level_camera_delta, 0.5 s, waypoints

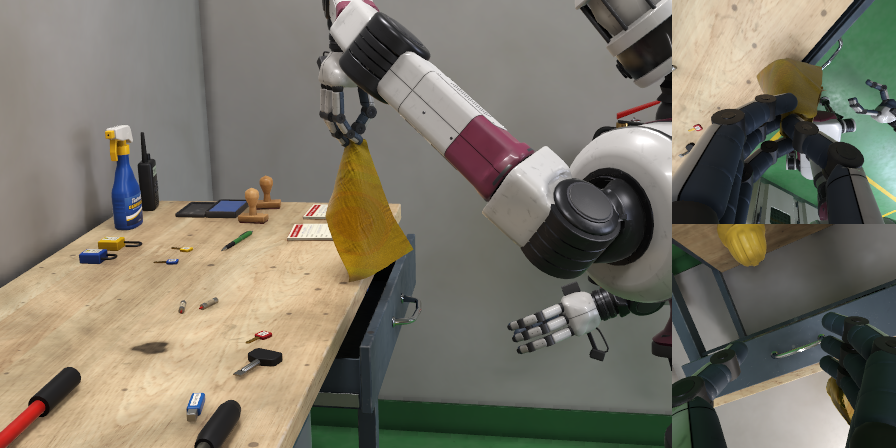R 327 696 1671, -92 38 8, -20 -29 -94, 68, tips 0 -44 145, 23 42 147, 0 42 147, -23 42 147. L 13 295 1626, 0 100 1, 91 0 42, 0, tips 0 7 145, 23 2 144, 0 -8 150, -23 6 144. Camera 1451, -1 27 96, 100 4 0

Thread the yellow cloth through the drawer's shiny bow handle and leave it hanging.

R500500500500500500501t500500500i500500500m500500500r500500500 L606479532499512500501t500487494i500500500m500515494r500500500
